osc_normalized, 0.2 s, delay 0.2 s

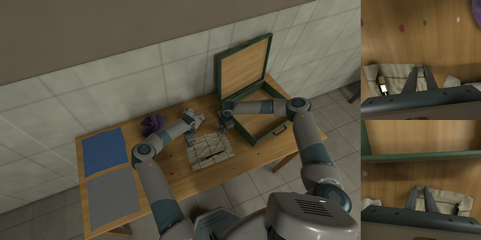R 654 -229 13, 0 0 -100, -100 0 0, 20. L 657 26 13, 0 0 -100, 100 0 0, 23. Base. Camera 139 231 1168, 52 -16 -84, -36 -93 -4

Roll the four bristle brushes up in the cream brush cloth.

[-0.018, 0.004, -0.006, 0.011, 0.002, -0.001, 0.84, -0.020, 0.001, 0.000, 0.003, 0.002, 0.000, 0.80, 0.000, 0.000, 0.000]
